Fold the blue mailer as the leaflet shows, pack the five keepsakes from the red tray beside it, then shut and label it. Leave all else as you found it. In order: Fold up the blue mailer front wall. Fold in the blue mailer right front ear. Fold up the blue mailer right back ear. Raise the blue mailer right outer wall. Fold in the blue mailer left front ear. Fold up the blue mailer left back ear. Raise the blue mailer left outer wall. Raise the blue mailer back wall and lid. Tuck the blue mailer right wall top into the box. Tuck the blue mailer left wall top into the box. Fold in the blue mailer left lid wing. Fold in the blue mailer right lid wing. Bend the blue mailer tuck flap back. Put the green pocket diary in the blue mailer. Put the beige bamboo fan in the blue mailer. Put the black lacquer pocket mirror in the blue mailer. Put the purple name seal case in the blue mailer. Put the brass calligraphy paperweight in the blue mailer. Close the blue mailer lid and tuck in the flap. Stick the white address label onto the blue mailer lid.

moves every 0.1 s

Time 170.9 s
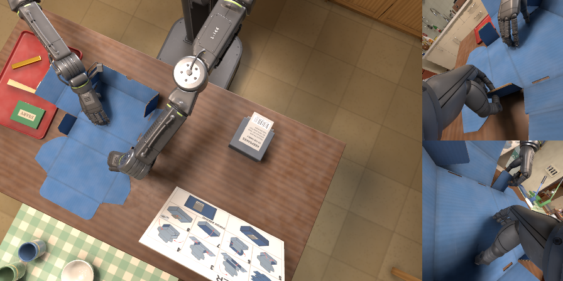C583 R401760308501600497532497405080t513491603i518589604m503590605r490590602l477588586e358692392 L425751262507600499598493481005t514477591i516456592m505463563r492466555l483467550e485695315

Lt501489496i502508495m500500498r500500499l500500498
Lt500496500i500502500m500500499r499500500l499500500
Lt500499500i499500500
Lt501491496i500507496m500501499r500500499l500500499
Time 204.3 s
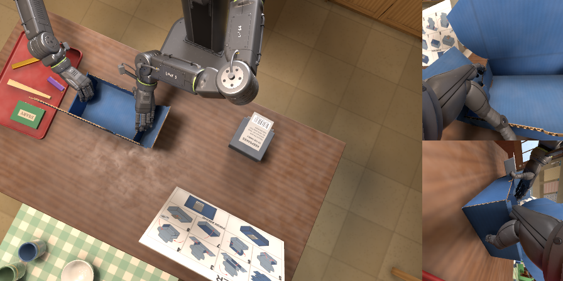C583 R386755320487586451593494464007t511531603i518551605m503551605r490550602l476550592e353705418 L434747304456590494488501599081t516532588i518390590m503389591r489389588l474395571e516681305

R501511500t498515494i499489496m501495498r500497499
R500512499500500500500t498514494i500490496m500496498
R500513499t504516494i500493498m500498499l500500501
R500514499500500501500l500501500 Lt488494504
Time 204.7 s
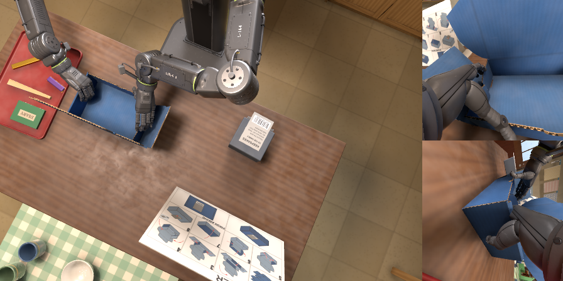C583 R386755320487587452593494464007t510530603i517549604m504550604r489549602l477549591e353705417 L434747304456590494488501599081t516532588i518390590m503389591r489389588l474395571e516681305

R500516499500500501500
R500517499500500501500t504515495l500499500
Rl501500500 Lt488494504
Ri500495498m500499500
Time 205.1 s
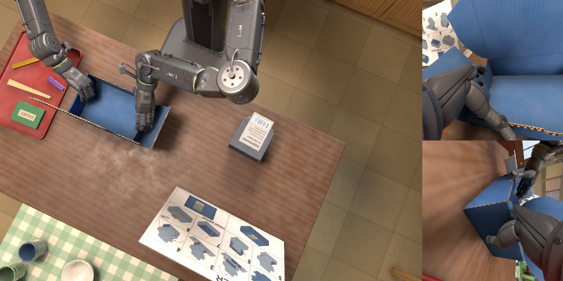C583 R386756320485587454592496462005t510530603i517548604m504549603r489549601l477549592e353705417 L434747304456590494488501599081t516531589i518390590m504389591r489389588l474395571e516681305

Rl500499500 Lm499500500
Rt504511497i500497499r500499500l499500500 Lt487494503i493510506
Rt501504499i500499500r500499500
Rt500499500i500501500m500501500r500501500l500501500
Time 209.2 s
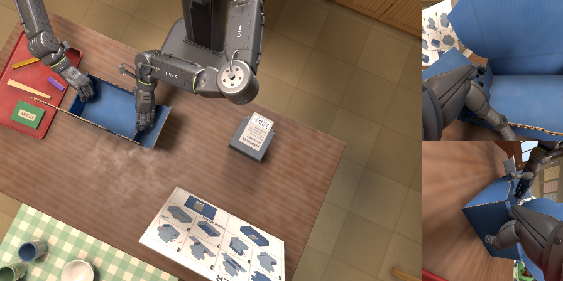C583 R386755320487586452593494464012t512529603i517552605m504554605r489553602l477554592e353704418 L434746304456590494488501599081t516531589i518390590m503389590r489389588l474395571e516681305

Rt500492502m500502501
Rt500496501i500502501
Rt500505500m500495500r500496500l500495500 Lt492495503
R500506498i500499500l500495500
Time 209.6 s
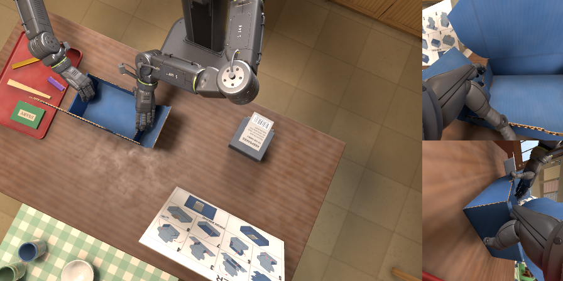C583 R386756320487587452593494464016t512526605i517556606m504554606r489553602l477554592e353705417 L434746304456590494488501599081t516531588i518390590m503389590r489389588l474395571e516681305

Rt500507500m500500499r500496500l500495500
Rt500506500r500495500l500495500
Rt502517494i500489497m500495498r500498500l500497500 Li496507504
Rt505532483i499481493m500489497r501495498
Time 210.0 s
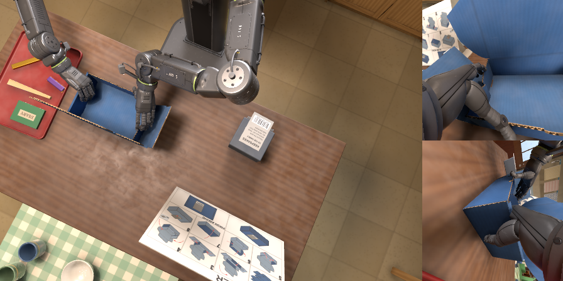C583 R386756320487587452593494464007t513530605i517550604m504551604r489550602l477549592e353705417 L434747304456590494488501599081t516531588i518390590m503389590r489389588l474395571e516681305

Rt507542470i499476489m500485495r501493497l501497499
Rt507540471i499482491m500490496r501494498 Lt492496503
R501506498498499500500t507541471i500481491m501489495r500496498l500497499
Rt507540471r500495498
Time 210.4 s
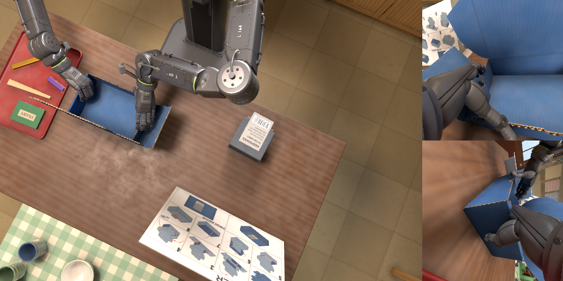C583 R386756320486587453593495463003t513532604i518547604m504548604r490548601l477549592e353704417 L434747304456590494488501599081t516531588i518390589m503389590r489389588l474395571e516681305

hold
Lt491495503
Li495507505
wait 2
R501502498t503523489i500490496m500494498r501498499l500499500 L500509497t490495503
R500499499t500499500i500499500m500499500r500499500l500499500 L500507497
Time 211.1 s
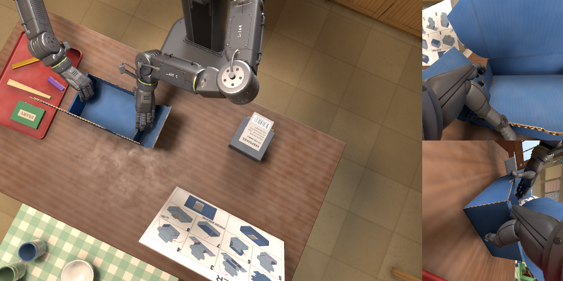C583 R386756320486587453593495464004t513531604i516548604m504548605r489548601l477549592e353704417 L434746304456590494488501599081t516531589i518390590m503389590r489389588l474395571e516681305

Ri500501500m500501500r500501500l500501500 L500505498
R500499499t500499500i500502500m500502500r500502500l500502500 L501503499
Rt500499500i500502500m500502500r500503500 L501501499e500494500
Ri500502500m500503500r500503500l500503500 L501499500t492496503e497490501
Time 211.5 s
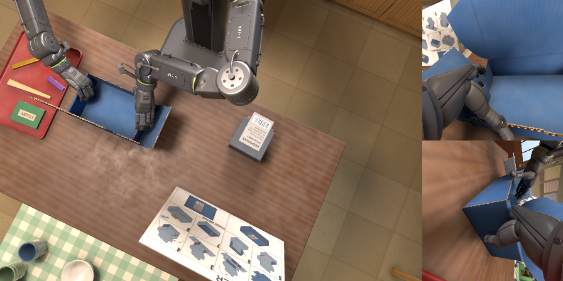C583 R386755320487587452593494464010t513528605i516551605m504551605r489551602l477551592e353704418 L434746304456590495488500599081t512530589i516391591m503389590r489389588l474395571e516680305

Rt500497499i500503499m500504499r500504500l500504500 Li497506503
Ri500503499r500502500 Lt496497502
L501501500
Lt499498500i499503501
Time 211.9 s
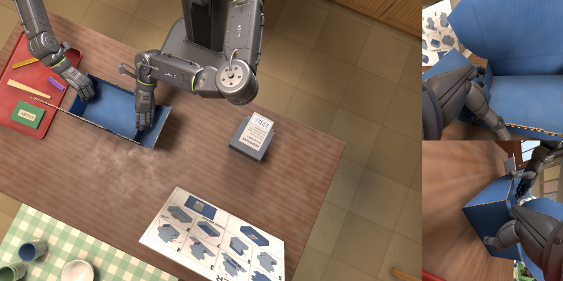C583 R386755320487586452593494464016t513526604i517555604m505555604r489554602l477554592e353704418 L434745304456590495489500599081t509529590i515393592m503389590r489389588l474395571e516678305

Ri499499500m500499500 Lt500499501i499502501
Lt501499500i500501500
Ri499498500 L501501500t502500500i500500501
Ri500498500 L501499500t502500500i501500500
Ri500497500m500498500 Lt503500500i501500500
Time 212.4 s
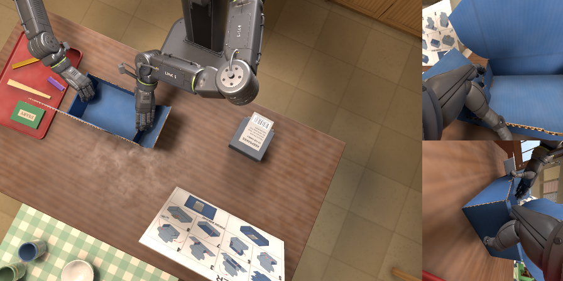C583 R386755320487586451593494464016t513526603i516555604m504554604r489554602l477554592e353704418 L435746304456590495489500599081t511529590i517392591m503389590r489389588l474395571e516678305

Lt504501500
L500500500t503501500i499500501
Lt501501500i499501501
Lt499501500i499501501
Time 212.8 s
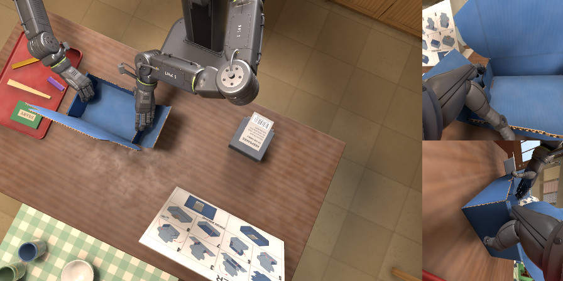C583 R386755320487586451593494464015t513526603i516553605m504553605r489554602l477554592e353704418 L434745304456590495489500599081t514530590i518390590m503389590r489389588l474395571e516677305

Rm501499500 Lt499501499m500501501
R501501500i501498500
R501503500i501498499 Lm501501501
R501504500t499500501i502502501m499501501r500498500l500497500 Li498502501
R501504500t499502501m498502501r500496500l500495500
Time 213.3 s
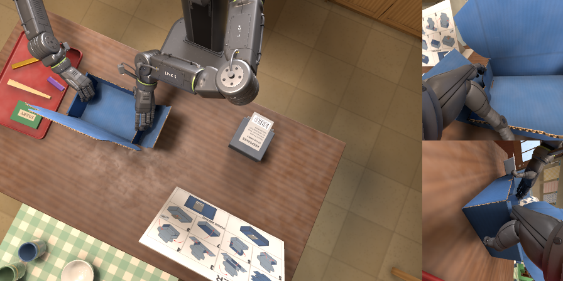C583 R386755320487586451593494464015t513526604i517553604m505553605r489553602l477554592e353704418 L434745304456590495489500599081t513531589i518390590m503389591r489389588l474395571e516677305

Rl500495500 L500501500
Rt500504500i500501500r500501500l500495500 Lt499500500i498501500
Rl500496500 Lm500501501
Rt501508498i500495499m500497499r501499500l500501500
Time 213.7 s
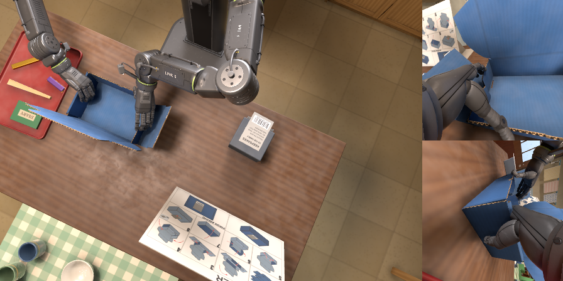C583 R386756320487587452593494464015t512527605i518555605m503555606r489552602l477549592e353704418 L434745304456590495489500599081t513532589i518390589m503389591r489389588l474395571e516677305

Rt502516494i500490497m500495498
Rt503522491i499488496m500493497r500498499
Rr500497499l500499499
Rt502521491i500494498m500497499l500498499 Li497502502
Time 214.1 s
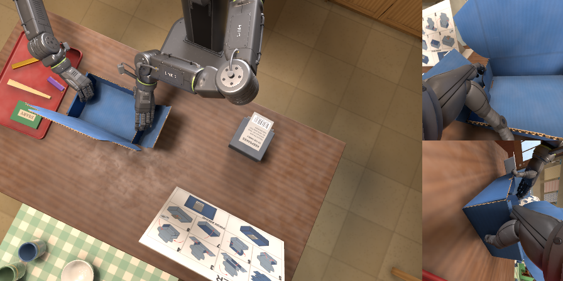C583 R386756320486587452593495463005t513530604i517548603m503549603r490550601l477550592e353704418 L434745304456590495489500599081t512532589i518390589m503389591r489389588l474395571e516677305

Rr500499500
Lt500499501
Rr500499500 Lm501501501
R502505500
R502506500i499496499
R502508500
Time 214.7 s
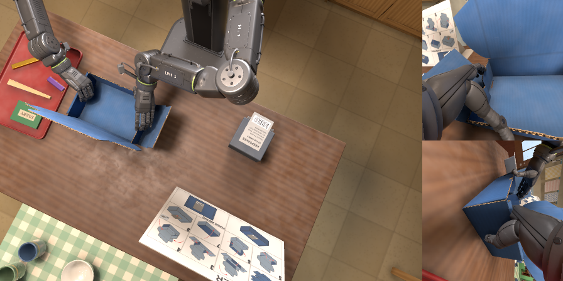C583 R386756320486587452593495463005t513531604i518548604m503549603r490549601l477549591e353704418 L434745304456590495489500599081t513531589i518390590m503389591r489389588l474395571e516677305

R502509500r500499500
R502511500499499500500
R502512500t503520492i500494498 L500501500501500500500m501502500
R502513500499499501500r500498500 Li498502501
